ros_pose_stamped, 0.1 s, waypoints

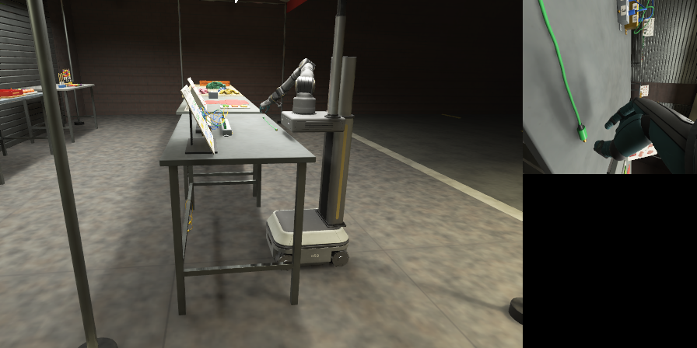R 204 -580 873, 0 -64 -76, 100 1 -1, 13, tips 13 21 104, 13 58 106, 5 36 62. Base. Camera 621 1943 1203, -15 -94 -31, -99 15 2
pose: {position: {x: 0.2039, y: -0.5805, z: 0.8733}, orientation: {x: 0.662, y: 0.667, z: -0.244, w: 0.241}}
gripper: {position: 0.0132}
thumb: {thumb_x: 0.0128, thumb_y: 0.0212, thumb_z: 0.1045}
index: {index_x: 0.0129, index_y: 0.0577, index_z: 0.1056}
middle: {middle_x: 0.0048, middle_y: 0.0362, middle_z: 0.0620}
base: {forward: 0.0000, left: 0.0000, turn_left: 0.000}

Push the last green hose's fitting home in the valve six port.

pose: {position: {x: 0.2029, y: -0.5819, z: 0.8428}, orientation: {x: 0.662, y: 0.665, z: -0.244, w: 0.243}}
gripper: {position: 0.0137}
thumb: {thumb_x: 0.0129, thumb_y: 0.0212, thumb_z: 0.1047}
index: {index_x: 0.0126, index_y: 0.0578, index_z: 0.1049}
middle: {middle_x: 0.0047, middle_y: 0.0363, middle_z: 0.0621}
base: {forward: -0.0001, left: -0.0002, turn_left: 0.000}
